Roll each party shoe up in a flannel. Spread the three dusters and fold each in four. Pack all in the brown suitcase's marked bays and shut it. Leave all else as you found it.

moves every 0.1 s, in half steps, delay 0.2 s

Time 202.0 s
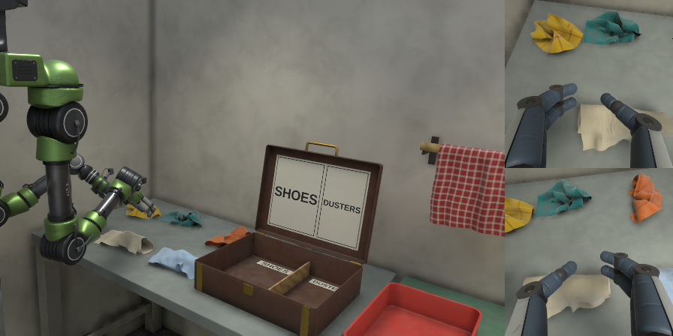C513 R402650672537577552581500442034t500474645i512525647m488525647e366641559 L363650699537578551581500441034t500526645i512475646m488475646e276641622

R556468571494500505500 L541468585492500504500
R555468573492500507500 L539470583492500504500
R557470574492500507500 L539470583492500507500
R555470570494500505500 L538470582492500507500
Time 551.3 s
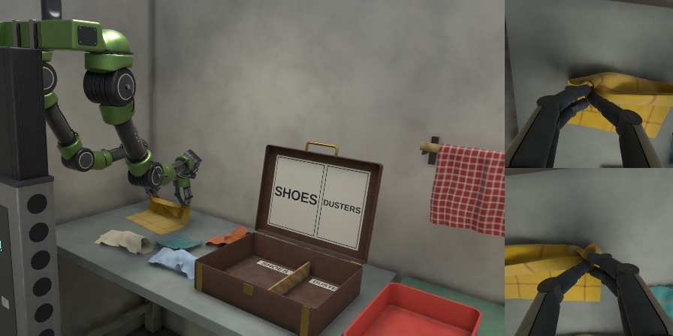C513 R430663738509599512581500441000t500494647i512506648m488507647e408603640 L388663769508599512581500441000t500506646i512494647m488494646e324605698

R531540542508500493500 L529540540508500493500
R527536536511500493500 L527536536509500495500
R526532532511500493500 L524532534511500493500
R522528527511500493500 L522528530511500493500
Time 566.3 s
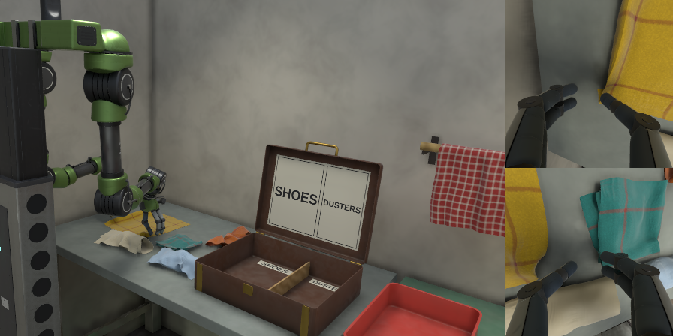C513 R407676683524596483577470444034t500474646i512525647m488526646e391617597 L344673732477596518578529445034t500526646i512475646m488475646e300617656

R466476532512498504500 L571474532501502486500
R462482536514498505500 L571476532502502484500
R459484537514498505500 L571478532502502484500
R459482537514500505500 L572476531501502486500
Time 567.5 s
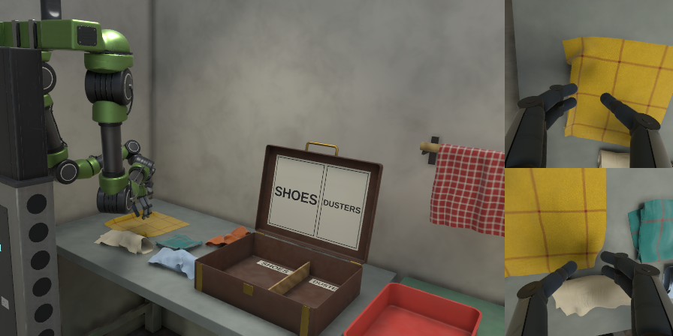C513 R388665701516599505580490441034t500474646i512525647m488526646e391617602 L381660749502598520581510442034t500526646i512475646m488475646e315614677

R462484533514498505500 L571476532502502484500
R467486530512498504500 L560480526503502487500
R474490520509500505500 L545484520501502488500
R485494513506500502500 L527490511
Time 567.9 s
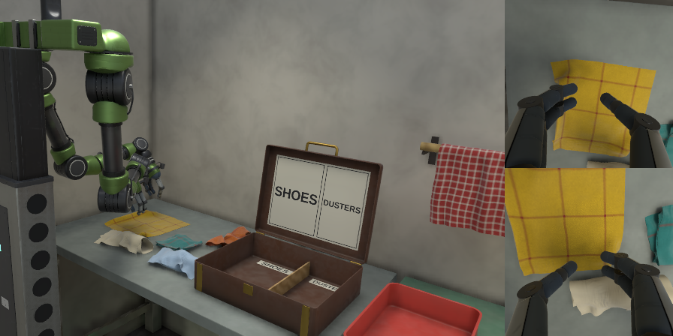C513 R381662707513598513581497441034t500474646i512525647m488526646e390616604 L394657755511597520581503442034t500526646i512475646m488475646e321611685

hold
R497498500
hold
hold
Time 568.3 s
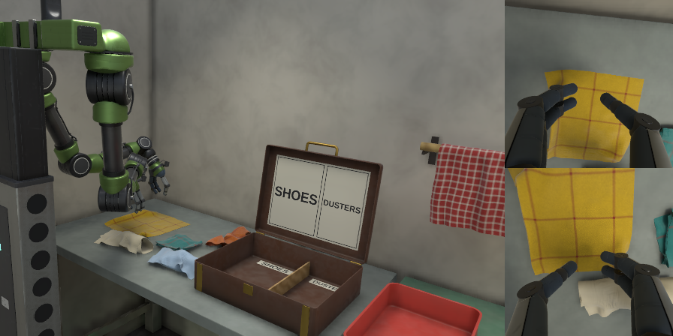C513 R378661710512598516581500441034t500474646i512525647m488526646e390616605 L399655757514597520581500441034t500526646i512475646m488475646e324609688

R496508499499500502500t500498500i500502500m500501500 L501508498499500502500t500502500i500498500m500498500
R490516500495502504500 L506522499495500504500
R483530502491502505500 L510540500489502507500t500502500
R476540504488504506500m500501500 L514554501485504509500
R474546505487504507500 L516560502484504508500
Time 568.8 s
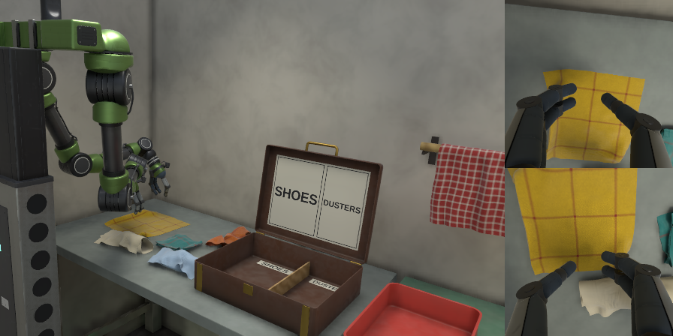C513 R377663710511598514581500441037t500472646i512527647m488526647e390616605 L399657757513597519581500441037t500527646i512474646m488474646e324609689

R471548505487504507500 L517562501484504508500
R471548505487504507500 L516562499483502509500
R472550504487504507500 L516564499484504511500
R478550503491502505500 L513564500488502509500
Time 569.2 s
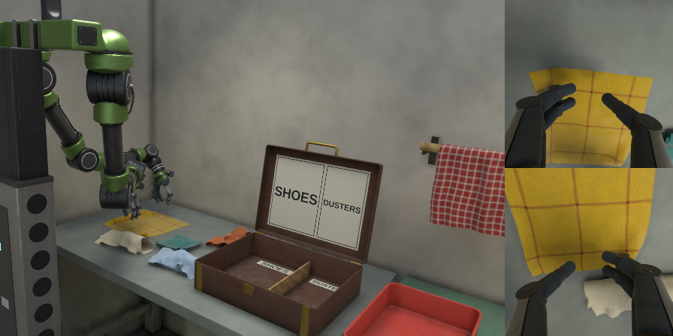C513 R373671711507600506579498439038t500472646i512527647m488527647e389616610 L402668757508599509579499439038t500528646i512473646m488473646e329605695

R484552501492502504500 L510562500491502505500
R490544500 L506552499
R496534499 L502540497
R498520499 L500522497
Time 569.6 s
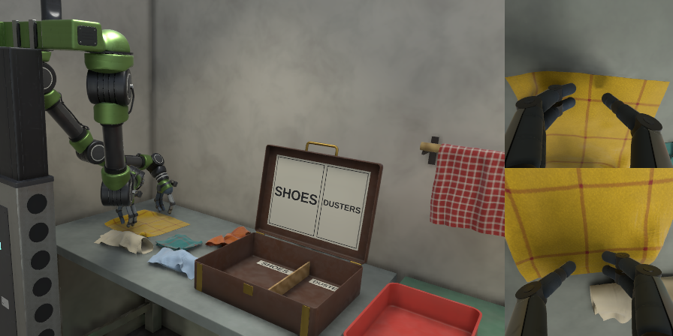C513 R369680712504600500578496438038t500472646i512527647m488527647e389615615 L404680758503600501579498438038t500528646i512473646m488473646e336598703

R500508497
hold
hold
hold
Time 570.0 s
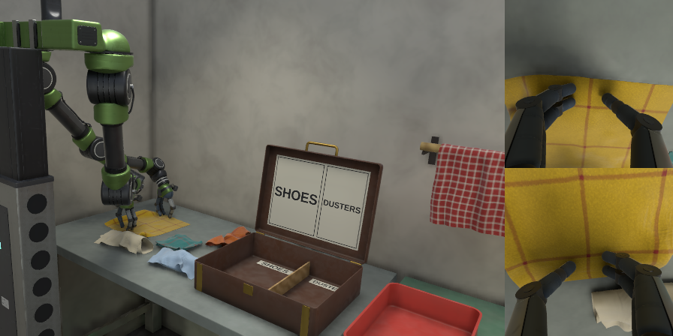C513 R369684712504600499578496438038t500472646i512527647m488527647e388614616 L404684758503600500579498438038t500528646i512473646m488473646e339595706

L500500497
R501502498 L500502497
R501504498 L500504497
R500506497 L500504497
R498506499 L500506497
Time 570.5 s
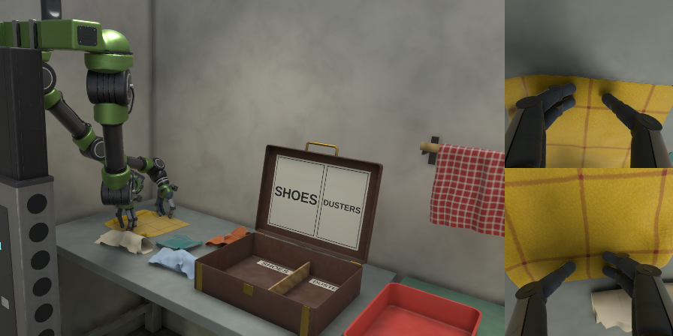C513 R369684712504600499578496438038t500472646i512527647m488527647e388614616 L405684758503600500579498438038t500528646i512473646m488473646e339595706

R498506499 L500506497
R501508498 L498508496
Rt500499500
R501506498 L498506496m500499501
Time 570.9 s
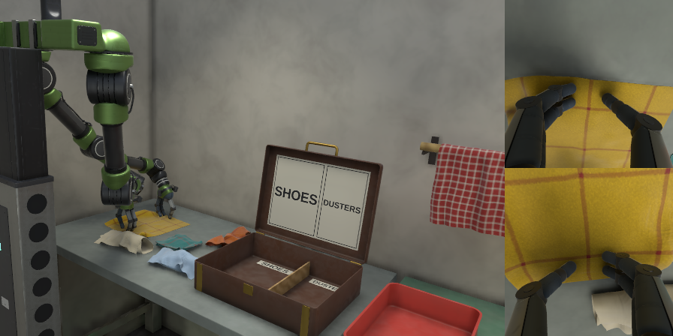C513 R369685712504600500578497438037t500473645i512527647m488527647e388614616 L405685758503600501579498438037t500528646i512473646m488473646e339594706

Li500499501
Rt500498501
L498504496
Rt500497501
hold
Li500499501
Rt500496501 Lm500499502
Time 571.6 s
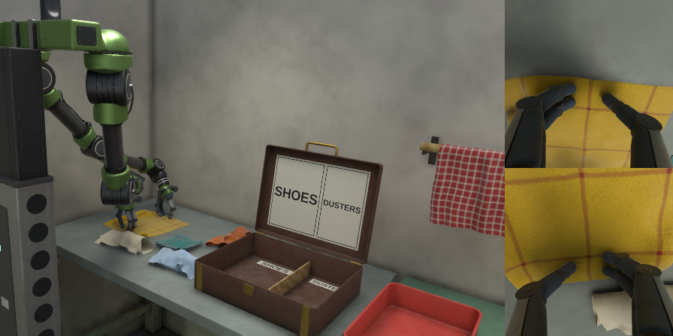C513 R369685712503600500578497438037t500473645i512527647m488527646e388614617 L405685758503600501579498438038t500528646i512473647m488473647e340594707

Li500498501
hold
Rt500502501i500495500m500496500 Lt500495500i500504501m500504501
Rt500504501i500494500m500495500 Li500506500m500506500
R501504498 Lt500495500
Rt500505500i500494500m500495500 L498504496t500495500i500507500m500506500
Rt500506500i500494500m500495500 Lt500495500i500506500m500506500
Ri500494500m500495500 Lt500495500i500506500m500505500
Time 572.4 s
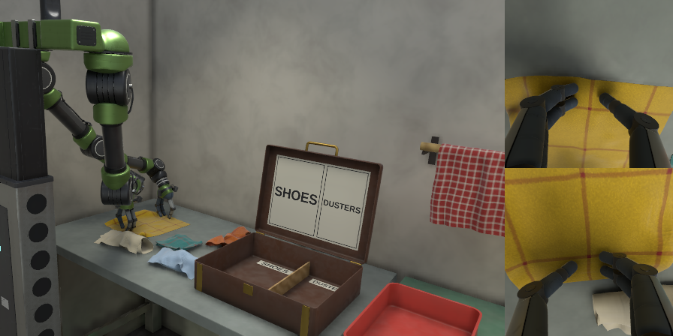C513 R368685712503600500578497438031t500475646i512522647m488523646e388614617 L404685758503600501579498438029t500523646i512477647m488478647e340594707

R502506494t500506500i500494500m500495500 Lt500495500i500506500m500505500
Rt500506500i500494500m500495500 L498504496t500495500i500505500m500505500
Rt500506500i500494500m500495500 L498504496t500495500i500505500
Rt500506499i500494499m500495500 Lt500495500i500505500m500504500
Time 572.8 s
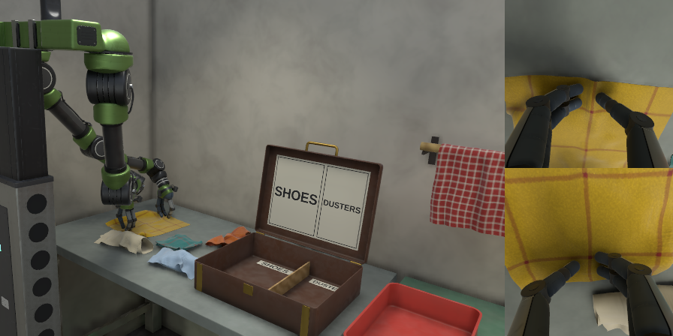C513 R369685712503600500578497438021t500478646i512516647m488518646e388614617 L405685758503600501579498438017t500518646i512484647m488484646e339594707

R502506494t500506499i500494499m500495500 Lt500494500i500505500m500504500
Rt500506500i500494500m500495500 L498506496t500494500i500505500m500504501
Rt500505500i500495500m500495500 Lt500494500i500505500m500504501
Rt500505500i500495500m500495500 L498504496t500495500i500504501m500504501
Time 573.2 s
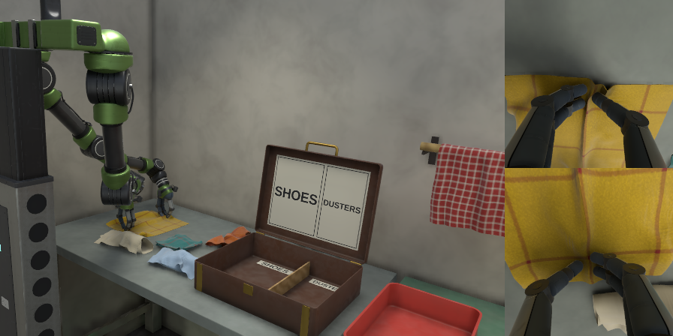C513 R369685712503600500578497438010t500484645i512510647m488512647e388614616 L405685758503600501579498438006t500512646i512489646m488489646e340594707

Rt500506500i500494500m500495500 Lt500494499i500505500m500504500
Rt500506500i500495500m500495500 Lt500493499i500506500m500505500
R501508496t500506500i500496500m500494500 Lt500497499i500504500m500506500
Rt500503499m500494499 Li500502499
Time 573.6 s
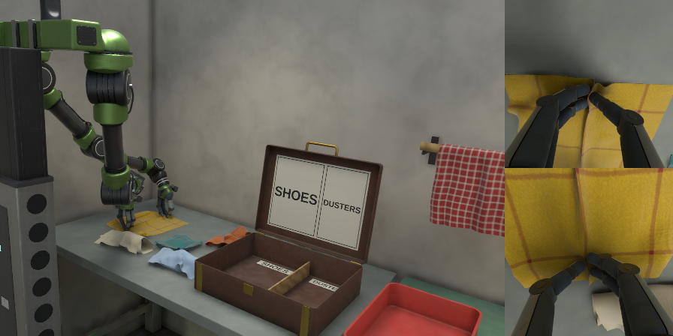C513 R369685712503600500578497438001t500487646i512504647m488508647e388614616 L405685758504600501579498438000t500509647i512493647m488492647e340594707

R502508494t500506497i500495498m500496498 Lt500495498i500504499m500503499
R502506494t500512495i500491496m500492496 Lt500490496i500507497m500505497
Rt500517493i500488495m500489495 Lt500485493i500511495m500509495
R501506496t500518492i500487494m500488494 Lt500482491i500513494m500511494
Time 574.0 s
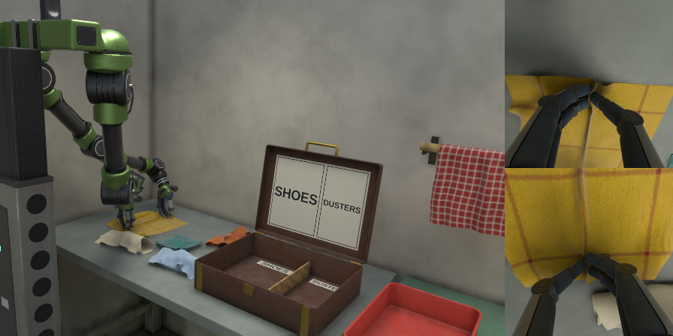C513 R369685712504600500578497438000t500488647i512503648m488505647e388614617 L405685758504600501579498438000t500509647i512494648m488494647e340594707

L498504496m500511495
Lt500483492
L498504496
Rm500488495
L498506496
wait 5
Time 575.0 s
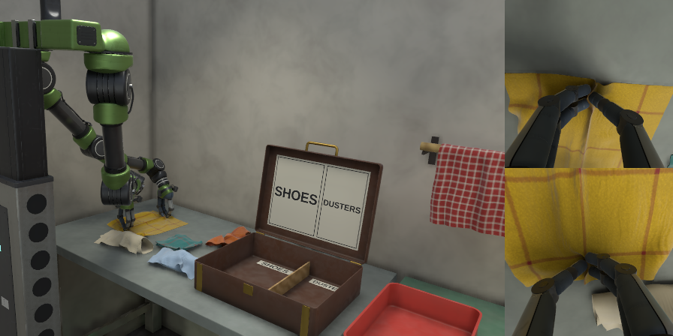C513 R369685712504600500578497438000t500489646i512503647m488506647e388614616 L405685758504600501579498438000t500508646i512494647m488495647e340594707

hold
hold
L498504496
hold
hold
L498506496
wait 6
R500496497499498502500 L497494498496500502500
R500484497496498502500 L497484498494500505500
R500472497 L498472499
R500464497 L500462500
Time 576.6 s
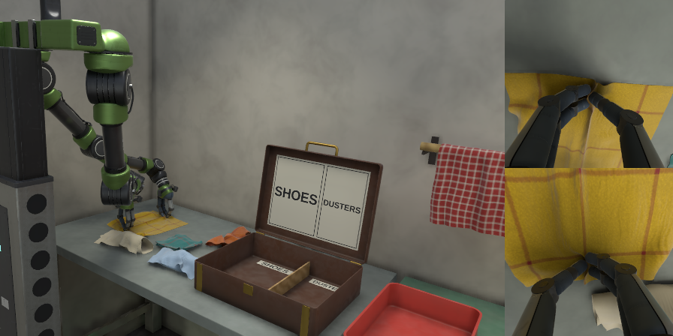C513 R369685712504600499578497438000t500489646i512503647m488506647e388614616 L405685758503600500579497438000t500508646i512494647m488495647e340594707

R498464496 L500460497
R498468493 L500464497
R498478496t500515493 L500476497
hold
